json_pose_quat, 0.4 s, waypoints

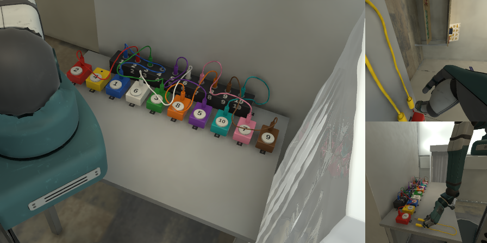R 229 520 771, 62 34 -71, -44 90 5, 12, tips 15 28 124, 15 65 125, 7 44 74. Base. Camera -12 -411 1653, 46 48 -75, 79 -60 9
{"arm": {"position": [0.229, 0.520, 0.771], "rotation": [0.367, -0.197, 0.902, 0.109], "gripper": 0.012, "thumb": [0.015, 0.028, 0.124], "index": [0.015, 0.065, 0.125], "middle": [0.007, 0.044, 0.074]}, "base": [0.000, 0.000, 0.000]}

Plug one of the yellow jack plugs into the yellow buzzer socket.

{"arm": {"position": [0.236, 0.524, 0.767], "rotation": [0.368, -0.194, 0.903, 0.108], "gripper": 0.010, "thumb": [0.015, 0.030, 0.124], "index": [0.015, 0.063, 0.125]}}
